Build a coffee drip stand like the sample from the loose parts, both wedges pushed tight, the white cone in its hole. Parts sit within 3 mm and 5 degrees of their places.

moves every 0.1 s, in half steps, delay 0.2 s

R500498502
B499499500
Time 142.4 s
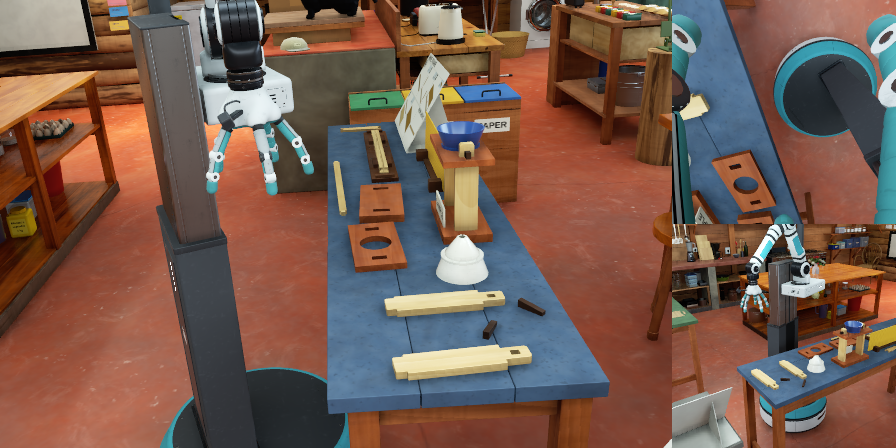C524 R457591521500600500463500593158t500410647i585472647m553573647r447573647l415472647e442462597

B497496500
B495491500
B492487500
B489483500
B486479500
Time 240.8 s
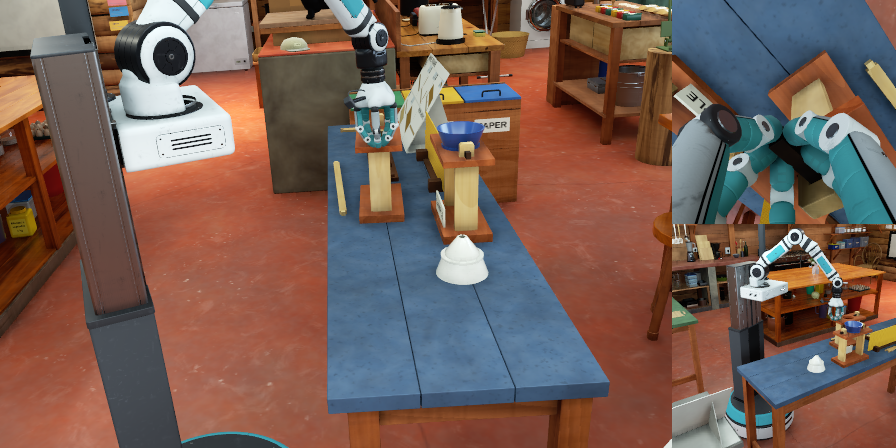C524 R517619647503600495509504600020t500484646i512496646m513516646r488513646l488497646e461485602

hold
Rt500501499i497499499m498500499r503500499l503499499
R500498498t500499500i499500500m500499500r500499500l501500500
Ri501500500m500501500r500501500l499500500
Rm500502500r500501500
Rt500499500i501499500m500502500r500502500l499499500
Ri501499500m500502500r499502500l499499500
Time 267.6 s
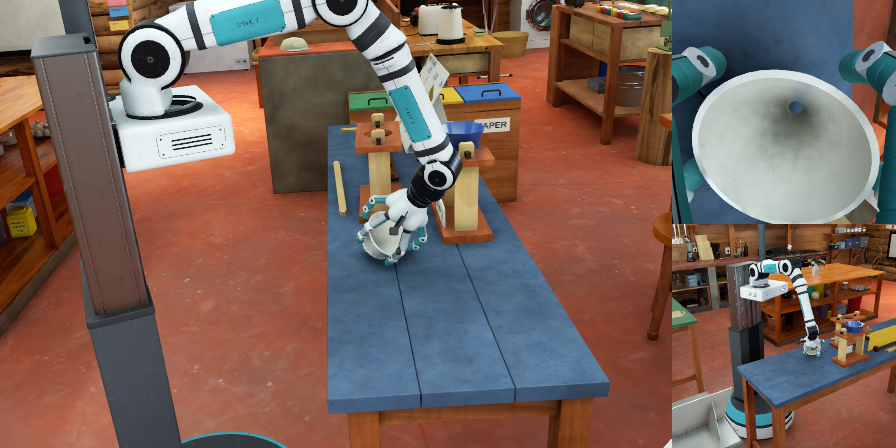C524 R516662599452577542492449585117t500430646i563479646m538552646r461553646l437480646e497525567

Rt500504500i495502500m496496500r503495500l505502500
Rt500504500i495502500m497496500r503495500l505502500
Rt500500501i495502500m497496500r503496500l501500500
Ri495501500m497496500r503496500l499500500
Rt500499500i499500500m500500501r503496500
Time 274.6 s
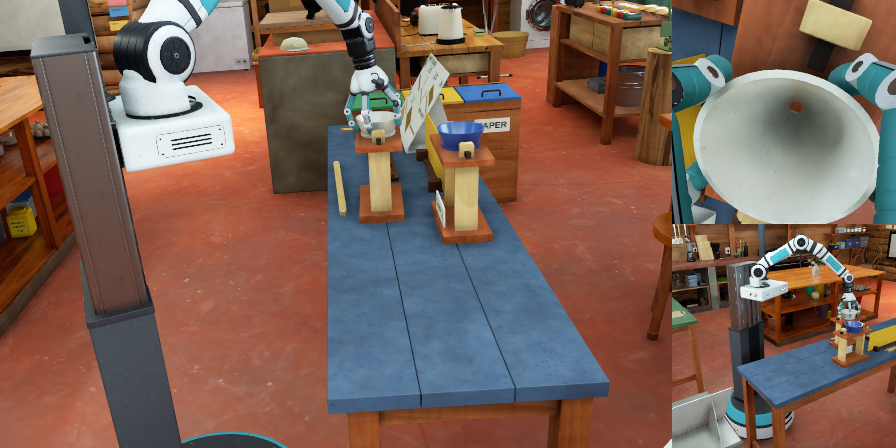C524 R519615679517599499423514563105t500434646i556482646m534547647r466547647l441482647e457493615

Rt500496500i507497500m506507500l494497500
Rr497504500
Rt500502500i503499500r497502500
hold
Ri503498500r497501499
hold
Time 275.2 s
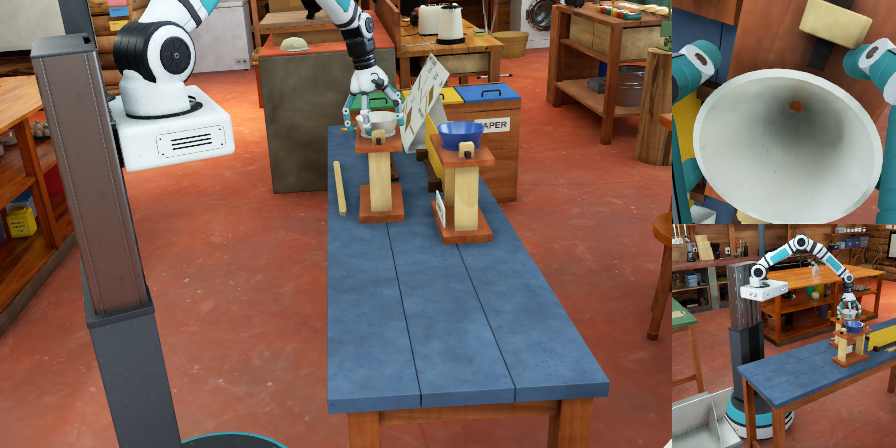C524 R518615679517599499423514563130t500427646i570478647m543559647r458559647l431478647e457493615

R500496496r497501499
hold
R498494496i501498499
hold
R500494498
R500492498
R500492498r500500501
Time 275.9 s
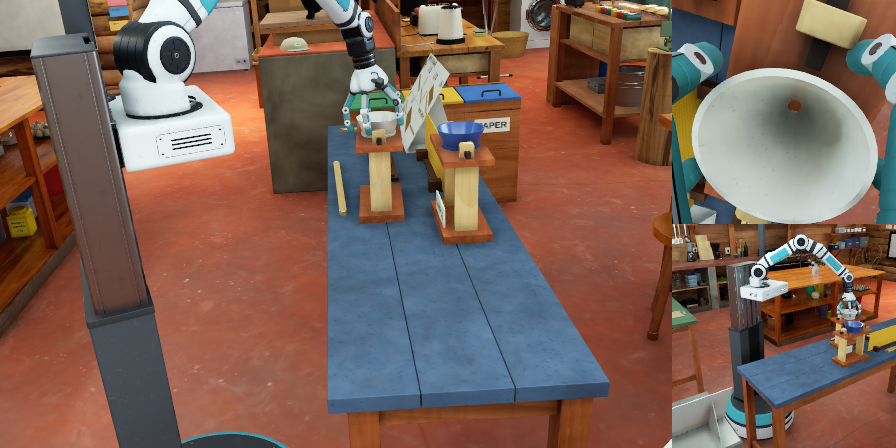C524 R518615679517599499423514563131t500427646i571477646m543559647r456560646l431478647e456493615

R498492496i499500500
R500488496
R500478498r501499500
R500470498i499500500
R498466496
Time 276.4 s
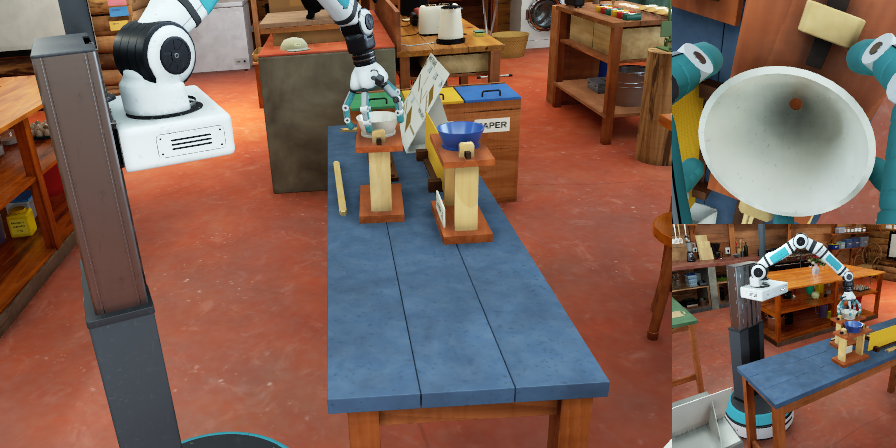C524 R519612679517599499423514563131t500427646i571477646m543559647r456560647l431478647e456491614

R498464496
R498464498
R497464494502500500500
R491458487508498497500i500501501
R484454478514498495500
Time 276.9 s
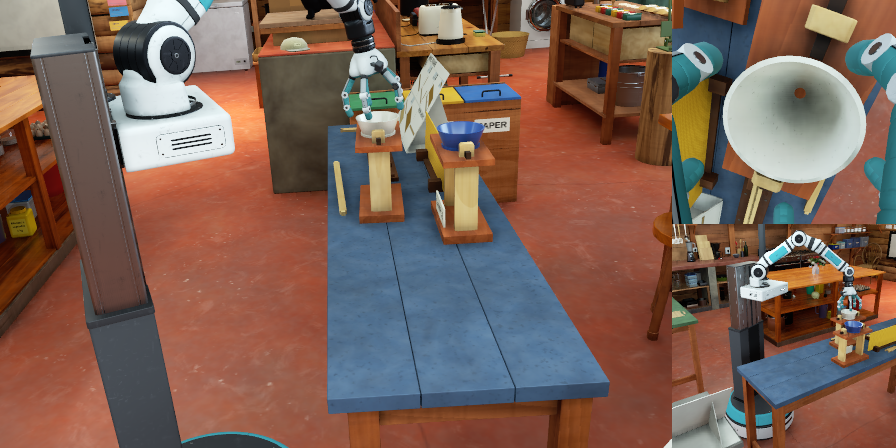C524 R518603679517599499423514563130t500427646i570477646m543559647r457559647l431478647e454487611

R474462466519496492500
R468474459525494489500i499500500
R465482453529494487500
R463486452531496485500
R461488450528496483500
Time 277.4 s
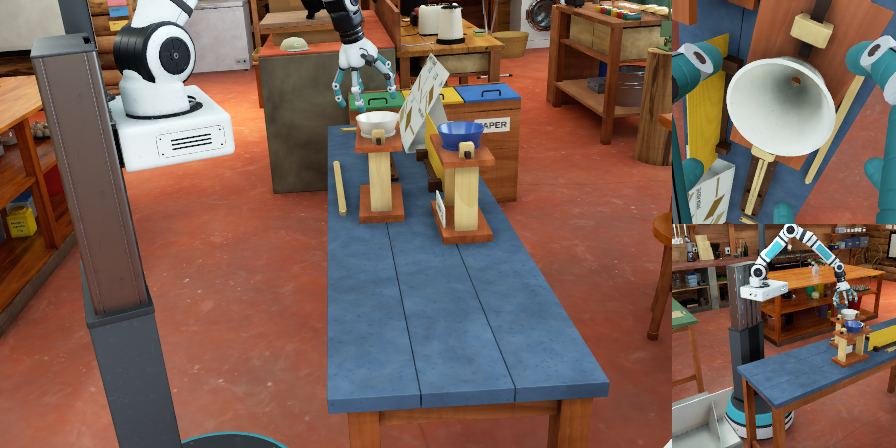C524 R512594671525595520422508562130t500427646i570477647m543559647r457559647l431478647e444471597

R459488450526496483500
R461488456524496483500
R464490462523498486500
R468492467517498488500
R477492474511500489500
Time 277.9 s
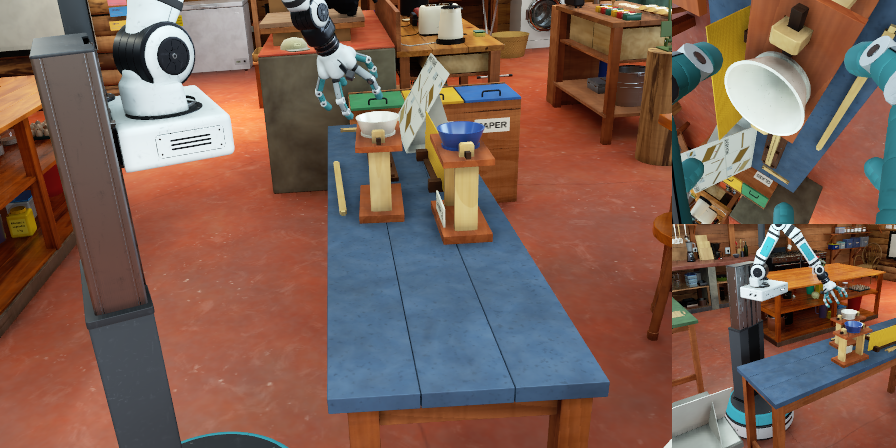C524 R502591660538582543421505561130t500427646i569477647m543559647r457559647l431478647e434462584

R488494485505500493500
R495498492502500498500
hold
hold
R500498498
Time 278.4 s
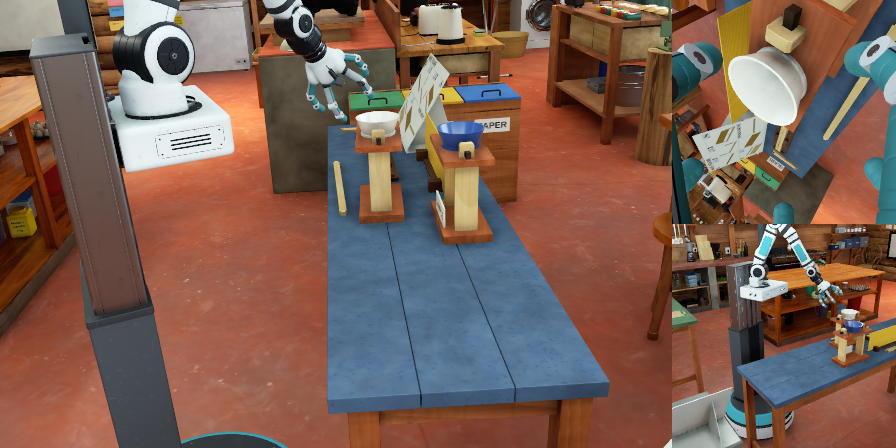C524 R498590657542577547421506561130t500427646i569477647m543559647r457559647l431478647e432460581

hold
hold
hold
hold
hold
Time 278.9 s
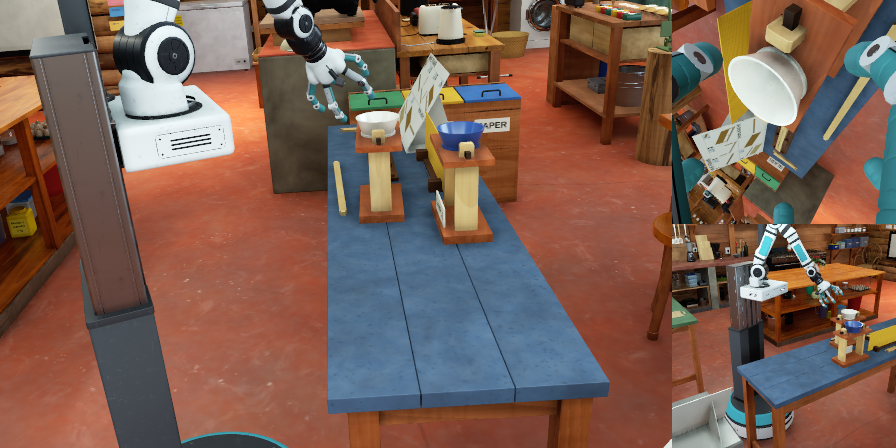C524 R499590657542577547421506561130t500427646i569477647m543559647r457559647l431478647e432460581

hold
hold
hold
hold
hold
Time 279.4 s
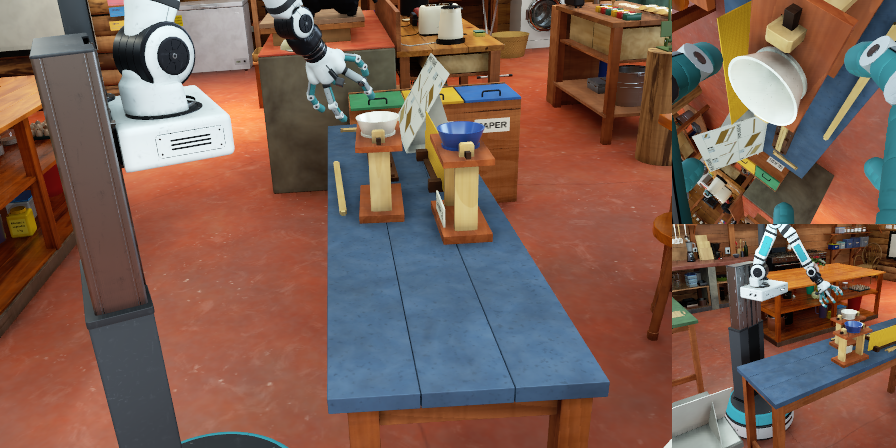C524 R499590657542577547421506561130t500427646i569477647m543559647r457559647l431478647e432460581

done
